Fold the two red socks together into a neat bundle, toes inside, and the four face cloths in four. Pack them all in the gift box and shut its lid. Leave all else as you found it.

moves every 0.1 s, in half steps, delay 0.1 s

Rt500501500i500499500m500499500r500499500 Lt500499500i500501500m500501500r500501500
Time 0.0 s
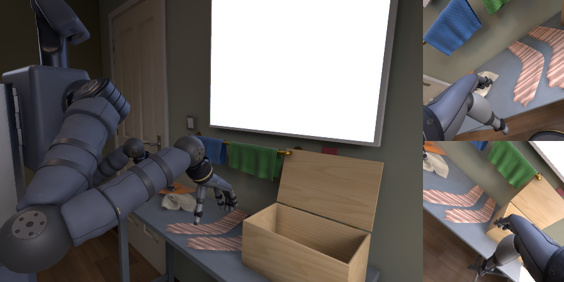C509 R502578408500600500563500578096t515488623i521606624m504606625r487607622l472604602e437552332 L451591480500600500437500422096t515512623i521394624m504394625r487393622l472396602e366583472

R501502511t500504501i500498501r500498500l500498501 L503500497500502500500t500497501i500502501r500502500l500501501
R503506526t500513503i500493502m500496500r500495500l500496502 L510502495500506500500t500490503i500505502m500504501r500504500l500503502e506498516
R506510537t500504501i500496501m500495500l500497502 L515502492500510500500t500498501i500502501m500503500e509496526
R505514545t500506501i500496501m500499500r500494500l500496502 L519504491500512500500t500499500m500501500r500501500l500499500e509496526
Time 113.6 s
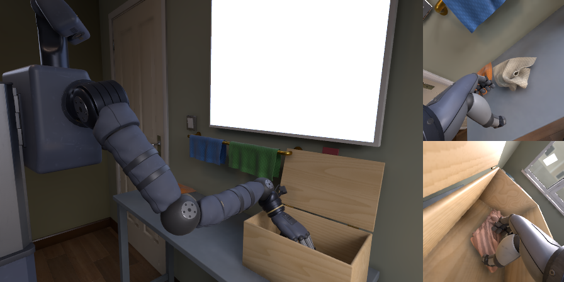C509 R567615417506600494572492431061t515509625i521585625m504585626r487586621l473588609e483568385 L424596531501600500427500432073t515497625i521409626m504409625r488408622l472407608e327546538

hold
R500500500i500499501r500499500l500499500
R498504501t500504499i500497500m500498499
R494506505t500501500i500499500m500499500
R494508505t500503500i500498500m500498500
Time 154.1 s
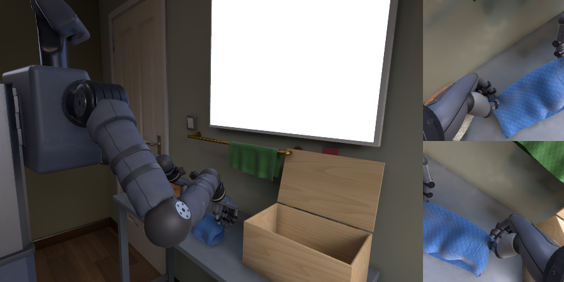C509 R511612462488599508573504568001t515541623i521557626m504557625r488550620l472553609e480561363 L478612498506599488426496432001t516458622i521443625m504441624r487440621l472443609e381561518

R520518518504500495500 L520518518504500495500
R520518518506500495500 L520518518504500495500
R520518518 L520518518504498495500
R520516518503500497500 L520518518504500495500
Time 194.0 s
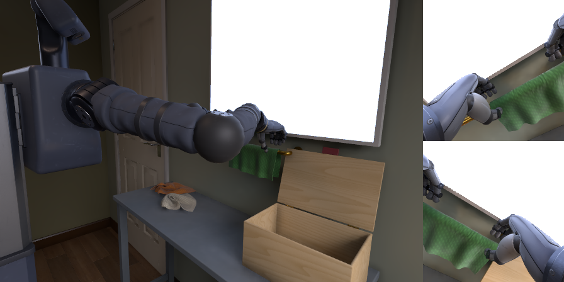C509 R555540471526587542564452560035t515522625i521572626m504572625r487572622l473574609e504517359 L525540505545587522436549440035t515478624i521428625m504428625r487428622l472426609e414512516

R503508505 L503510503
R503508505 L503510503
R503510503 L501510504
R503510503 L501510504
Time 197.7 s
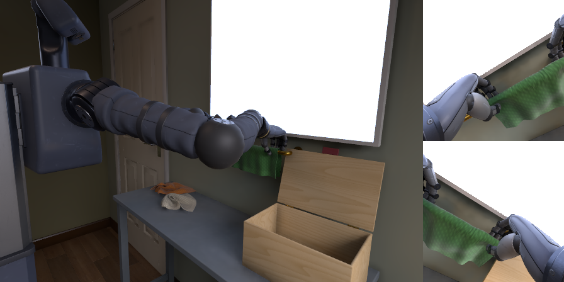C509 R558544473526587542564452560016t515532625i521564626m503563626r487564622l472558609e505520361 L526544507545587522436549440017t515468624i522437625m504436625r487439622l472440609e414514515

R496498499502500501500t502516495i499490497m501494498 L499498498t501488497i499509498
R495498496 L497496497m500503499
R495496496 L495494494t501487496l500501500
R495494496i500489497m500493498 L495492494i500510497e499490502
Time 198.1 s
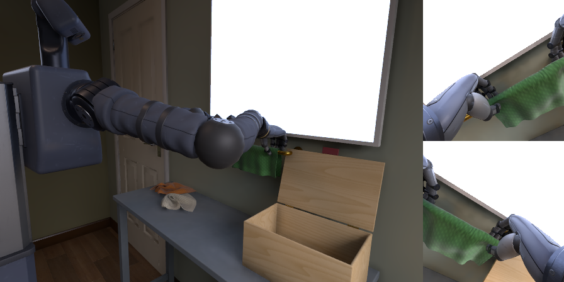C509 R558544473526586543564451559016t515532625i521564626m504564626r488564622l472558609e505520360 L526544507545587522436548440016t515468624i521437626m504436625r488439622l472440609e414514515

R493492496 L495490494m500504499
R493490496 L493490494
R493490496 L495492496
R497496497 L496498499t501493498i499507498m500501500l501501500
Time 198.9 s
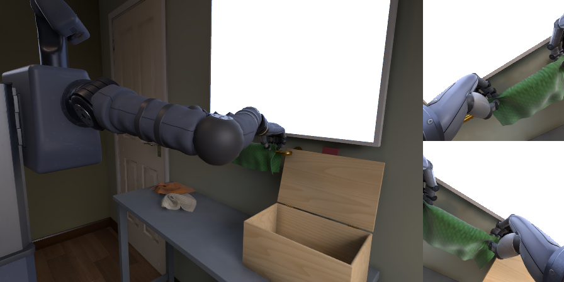C509 R556541472526586543564451559003t516541622i521557625m504560625r488561621l472558609e504518359 L525542505545586522436549441003t516460622i521443624m504439624r488442621l473441609e414512516

R500500500r500499500 L500498500t500495499i500505499m500502500r500501500l500501500
R500500500 L500498500t500494498i500506498l500501500
R499498498 L498498499m500503499l500501500
Rr500499500 L498498499t500494498i499507498l500501500
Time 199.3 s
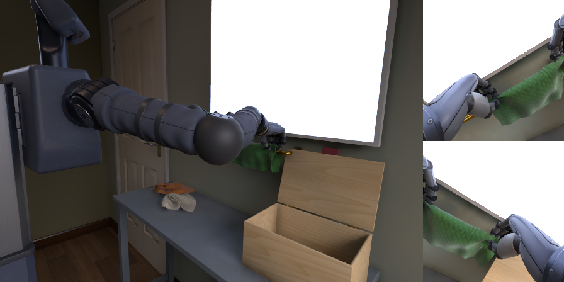C509 R556541472526586543564451559002t516541622i521557625m504560625r488560621l472557609e504518359 L525541505545587522436549440002t516459622i521443625m504439625r488443621l473442609e414512516

R498498499 L498496499r500501500l500501500
R498498499
R498496499r500499500 Lt501493498m500502500l500501500
L498498499
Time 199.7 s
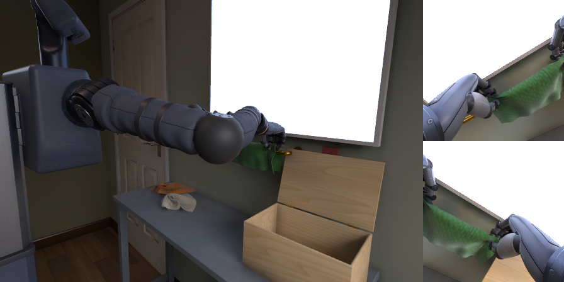C509 R556541471526586543564451559002t516541622i521557625m504560625r488559621l472557609e504517359 L525541505545587522436549440002t516459622i520444625m504441624r488443621l472444609e414512516

R498496499 L499496498r500501500
R499496498r500499500 L499496498t501492497i500508497m500503499l500501500
R499496498 L499496498
R496496499m500497499 L498494499
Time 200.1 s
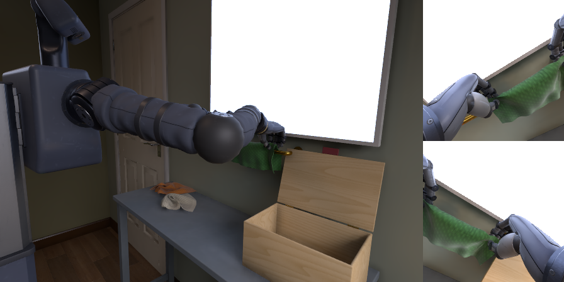C509 R556540471526586543564451559002t516541622i521557625m504559625r488558621l472557609e504517359 L524540505545587522436549440001t516459622i520444625m504441625r488444621l472444609e414511516

R496494499r500499500 L496494499r500501500
R497492497 L495492496
R497490497t501507498 L495490496
R495490496r500499500 L497490497
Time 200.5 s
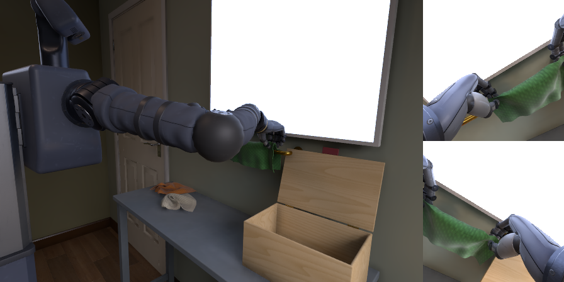C509 R555539471526586543564451559001t516542622i521557625m504557624r488557621l472557609e504516358 L524539504545587522436549440001t516459622i521444625m504442625r488445621l472445609e414511517

R497492497i499494499 L497494497r500501500
Ri499494498l501499500 L499496498
Rt501507498m500498500r500499500
Ri500493498
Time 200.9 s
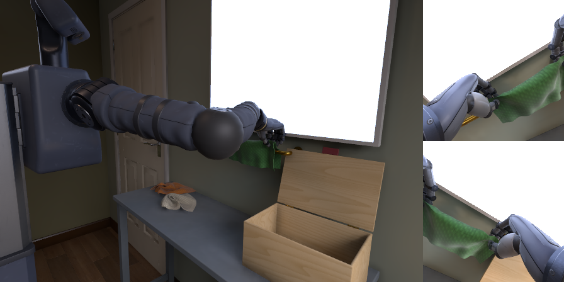C509 R555538470526586543564451559000t516542622i521557625m504557624r488556621l472556609e504515357 L523538504545587522436549440001t516459622i521444625m504442625r488446621l472445609e414510517

Rt501508497m500498499l500499500 Lr500501500
Rr500499500
Rt501509497m500498499l500499500
hold
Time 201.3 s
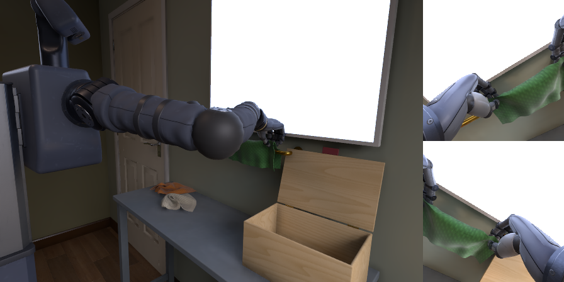C509 R555538470526586543564451559000t516542623i521557625m504556624r488555621l473555609e504515357 L523537504545587522436549440001t516459622i521444625m504442625r488447621l472445609e414510517

Rr500499500 Lr500501500
R498496499i499492497m501497499l500499500 L498496499
R498484499 L498486499
R497472497r500499500 L496474499
R495466494501500498500 L493468496502500499500r500501500
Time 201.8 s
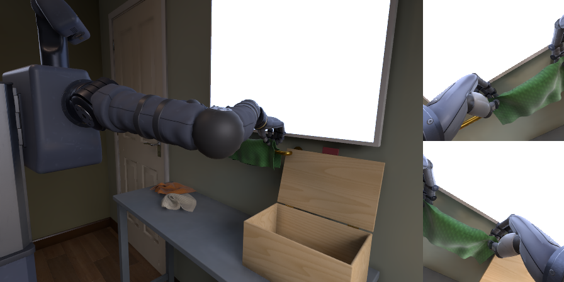C509 R555535470526586543564451559000t516542623i521557625m504556624r488554621l473554609e504515357 L523535504545586522436549440001t516459622i521444625m504442625r488448621l472445609e414510517

R493464494 L489464495e496476507
R490462493502498499500r500499500 L489460495e496470507
R488456490503500497500e496486493 L488458492502500499500e495458509
R484452489503500497500e494474486 L482452491503500497500e491452508
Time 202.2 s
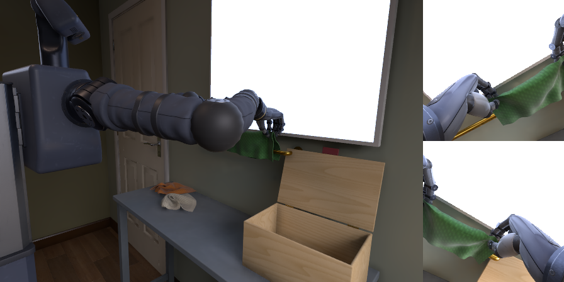C509 R553526468527585544563449559000t516542623i521557625m505556625r488553621l473554609e503511355 L521526502546586524437550441001t516459622i521444625m504442625r488448621l472445609e413502518

R479454486503500497500r500499500 L476452489503500497500e491460510
R474464482 L471466485
R466484482 L465482484
R456498481499500504500r500499499 L455500485498500501500
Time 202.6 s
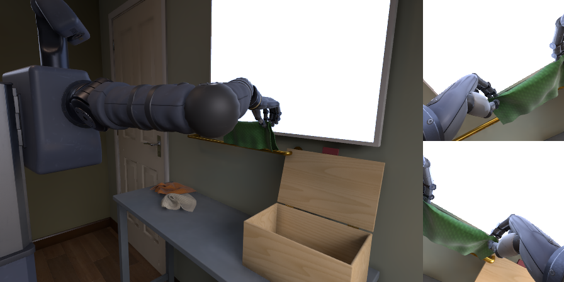C509 R548519465529584546562447558000t516542623i521557625m505556625r488552621l473554609e501504352 L516519499547584525437552442001t516459622i521444625m504442625r488448621l472445609e412497520

R445510482496500505500 L445510482496500505500
R441516482494498507500 L442518485494500507500
R444522486491498508500 L443522487493500508500
R451526490491500508500r500501500 L451528490493500508500
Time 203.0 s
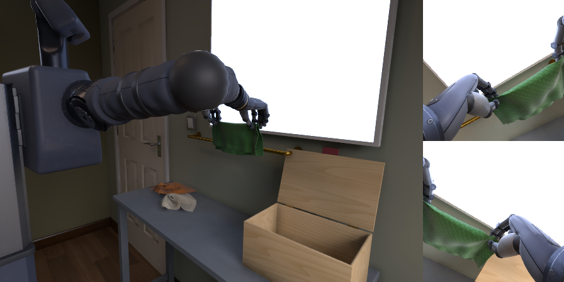C509 R536521461525587543564452560000t516542623i521557625m505556625r488551620l473554609e496494346 L504521496545587522436548441001t516459622i521444625m504442625r488448621l472445609e407498525

R456532493493500508500 L458534494493500508500
R462542495491500508500 L460542494491500510500
R461548497491500510500 L461548497490500512500
R461554499491500510500r500501500 L463554499490500512500
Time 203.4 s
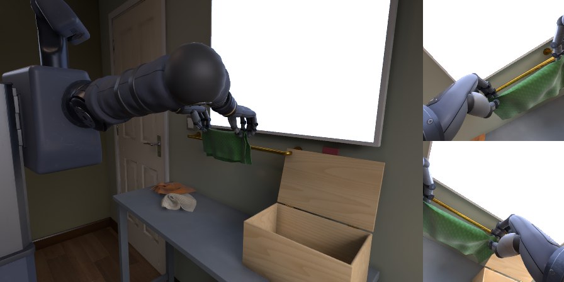C509 R526529459520591537567459562000t516542623i521557625m505556624r488552620l473554609e495491345 L494530494539591517433540438001t516459622i521444625m504442625r488449621l472445609e403502530

R463560499491500510500 L465558500491500510500
R466564501490500512500 L465562498491500510500
R469566499488500511500 L466566501491500510500
R469566499491500510500 L469566499491500510500
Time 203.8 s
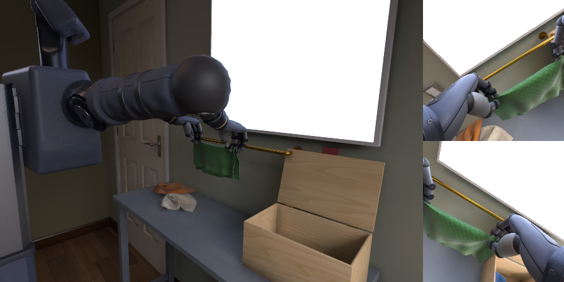C509 R518543459512594531570470565000t516542623i521557625m505556624r488553620l473554609e497495347 L486543494532594510430531435001t516459622i521444625m504442625r488449621l472445609e399510533

R470564497491500510500r500501500 L471564498490500512500e483530508
R470562495491500510500 L472562496491500510500e483524508
R471560493491500508500 L471562493493500510500
R473558492491500508500 L473558492493500508500
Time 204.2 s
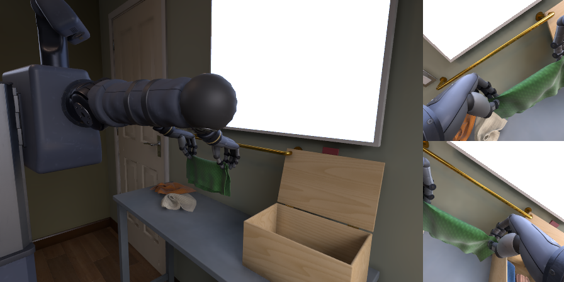C509 R511558458505597524572479566000t516542623i521557625m505556624r488553620l473554609e500502350 L479558493525597504428521434001t516459622i521444625m504442624r488448621l472445609e395518535

R475554493493498508500r500501501 L475554493491500508500
R477554493493500508500 L477552493491500508500
R478552491492500506500 L477552493493500508500
R478550491492500506500r500499500 L478550491494500507500e489520501
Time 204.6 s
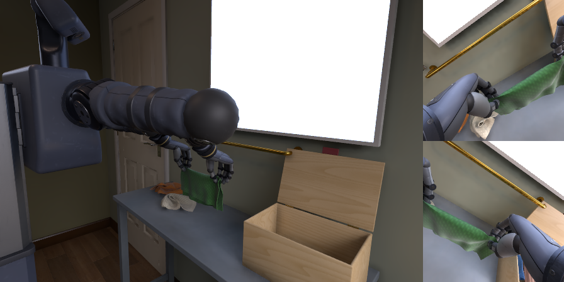C509 R506570456499598519573488567000t516542623i521557625m505556624r488555621l473554609e501507351 L473570491518598498427512433001t516459622i521444625m504442624r488449621l472445609e392525535

R479548492494500507500 L479550492494500507500
R481548492494500507500 L481548492494500507500
R483544493494500505500 L483544493494500507500
R483542493496500505500r500499500 L483542493496500505500
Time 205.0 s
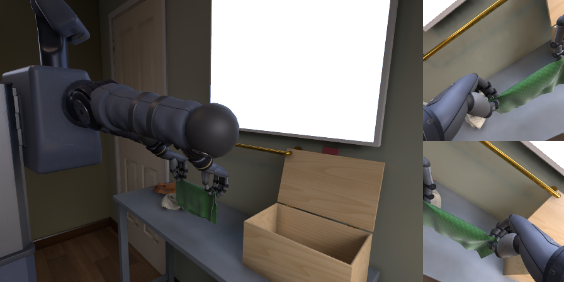C509 R501581454495599514573494568000t516542623i521557625m505556624r488554621l473554609e501513353 L469581489513599493427505432001t516459622i521444625m504442624r488449621l472445609e389530535

R486540492496500505500 L485540494496500505500
R488536492494500505500 L487536494496500505500
R489532495494500505500 L489534495497500503500e494510498
R491530495497500503500r500499500 L491530495497500503500
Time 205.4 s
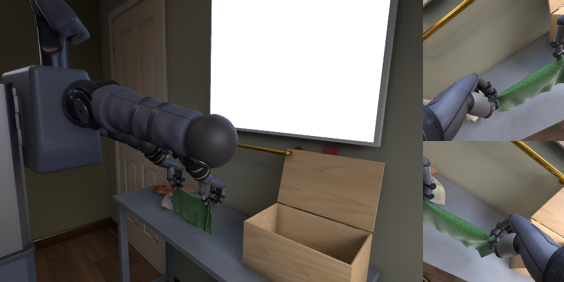C509 R498589452491599510573499568000t516541623i521557625m505556624r488553621l473554609e501518354 L466590487510599490426501432001t516459622i521444625m504442624r488448621l472445609e387535534

R493524496 L493522496497500503500
R495512496499500502500 L495512496
hold
Rr500499500
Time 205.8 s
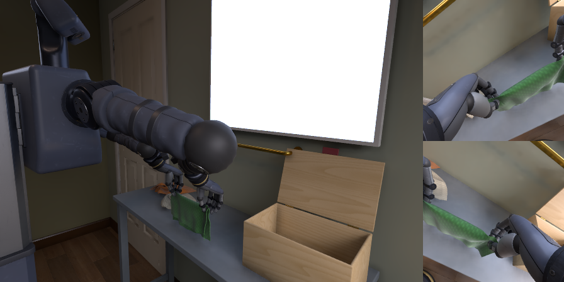C509 R497594451489599509573501568000t516541623i521557625m505556624r488552621l473554609e501521354 L464594486508599489426498432001t516459622i521444625m504442624r488448621l472445609e386537534

hold
hold
R501512502498500501500 L500510500498500501500
R501522502494500505500r500499500 L502522501494500505500
